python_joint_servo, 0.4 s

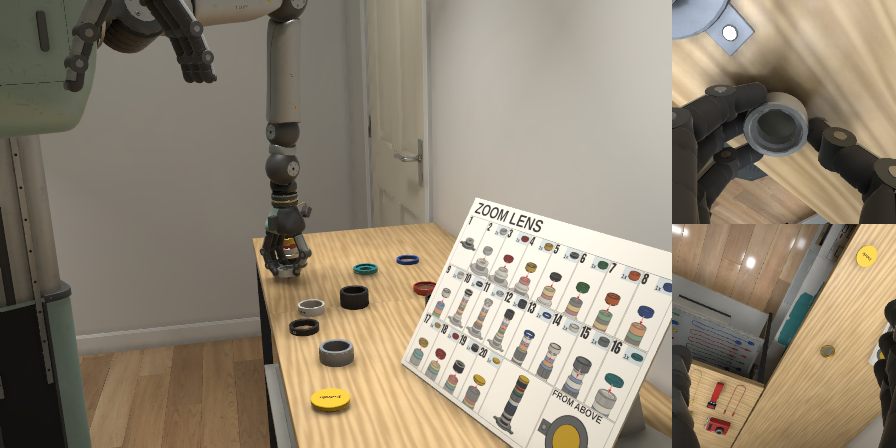R joints 135 -2 -116 82 -71 48 81, 515 45 1348, 0 0 -100, 0 100 0, 126, tips 0 -75 145, 23 74 147, 0 74 147, -23 74 147. L joints 17 101 -115 106 7 -5 -81, 12 579 882, 0 0 -100, 97 25 0, 37, tips 0 23 143, 23 -20 145, 0 -32 147, -23 -21 145. Torso joints 924. Base. Camera 1275 -297 1363, -75 61 -24, 64 77 -5
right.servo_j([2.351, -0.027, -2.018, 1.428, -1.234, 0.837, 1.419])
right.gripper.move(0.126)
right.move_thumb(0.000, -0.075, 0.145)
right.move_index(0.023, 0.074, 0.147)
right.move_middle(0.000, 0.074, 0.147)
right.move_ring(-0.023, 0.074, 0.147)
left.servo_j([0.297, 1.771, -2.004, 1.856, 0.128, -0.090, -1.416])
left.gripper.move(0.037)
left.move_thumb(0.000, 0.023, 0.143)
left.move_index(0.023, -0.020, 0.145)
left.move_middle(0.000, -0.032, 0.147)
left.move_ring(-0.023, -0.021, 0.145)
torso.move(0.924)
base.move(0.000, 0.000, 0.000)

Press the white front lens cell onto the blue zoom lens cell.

left.servo_j([0.298, 2.052, -1.958, 2.043, 0.049, -0.013, -1.496])
left.gripper.move(0.022)
left.move_thumb(0.000, -0.001, 0.133)
left.move_index(0.023, -0.010, 0.142)
left.move_middle(0.000, -0.006, 0.140)
left.move_ring(-0.023, -0.010, 0.142)
